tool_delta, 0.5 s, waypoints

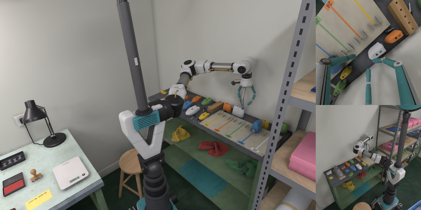R 536 710 1178, 8 100 2, 57 -6 82, 51, tips 0 -52 199, 19 11 199, -19 12 199. Base. Camera 813, -4 49 87, 100 9 0

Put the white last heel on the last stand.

R532535515495502544499t500500500i500500500m500500500 B500500500
